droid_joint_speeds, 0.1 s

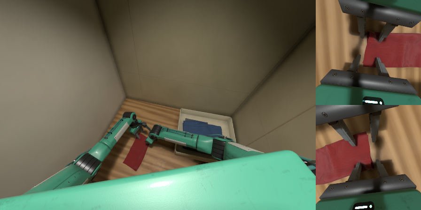R joints 28 16 -71 75 33 -53 6, 495 3 15, 18 28 -94, 79 -62 -3, 46. L joints 28 6 -41 55 42 -80 -102, 541 63 25, -22 -24 -94, -79 61 3, 46. Torso joints 922. Base. Head -9 52. Camera 130 -12 906, 61 -9 -79, -15 -99 0

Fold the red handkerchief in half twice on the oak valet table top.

[0.00, 0.00, 0.00, 0.00, 0.00, 0.00, 0.00, 0.58, 0.02, -0.03, -0.01, -0.10, 0.00, 0.05, -0.03, 0.58, 0.000, 0.000, 0.000, 0.00, 0.00, 0.00]
